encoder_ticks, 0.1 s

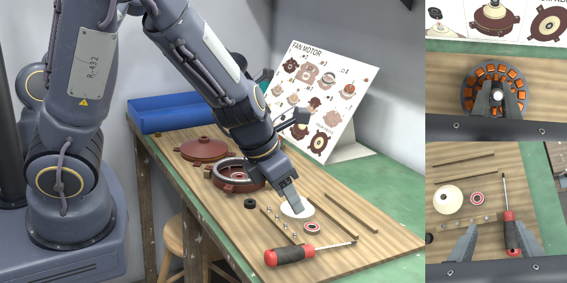R joints 19 13 10 128 109 -19 57, 437 -289 135, 47 -6 -88, -13 -99 0, 54. L joints 1 52 9 84 116 -28 49, 656 148 72, 50 -3 -87, -5 -100 0, 14. Torso joints 512. Base. Camera 9 -875 568, 38 83 -41, 91 -42 0
2259,2194,2161,3499,3290,1828,2699,54,2056,2641,2156,3002,3364,1733,2606,14,512,0,0,2048

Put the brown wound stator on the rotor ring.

2259,2193,2161,3500,3290,1828,2699,54,2057,2627,2167,3004,3374,1717,2593,0,512,0,0,2048
